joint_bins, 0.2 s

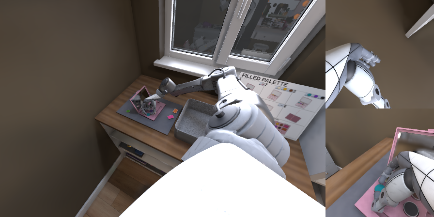R joints 35 69 -69 76 -30 49 124, 535 -331 829, -37 49 -79, 80 61 0, 10, tips 17 32 122, 18 69 124, 7 47 72, -11 45 64. L joints -2 69 56 141 -120 90 -52, 451 425 1299, 89 -39 -23, -35 -92 18, 104, tips 9 10 133, 25 -112 135, 6 -113 135, -11 -113 131. Torso joints 754. Base. Head -44 48. Camera 110 -54 1450, 48 -46 -75, -69 -72 0

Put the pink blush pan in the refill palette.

128 128 128 128 128 128 128 38 127 126 128 127 130 128 128 128 133 128 127 132 128 128 128 128 128 128 128 255 128 128 128 128 128 128 128 128 128 128 128 128 128 128 128 128 128 128
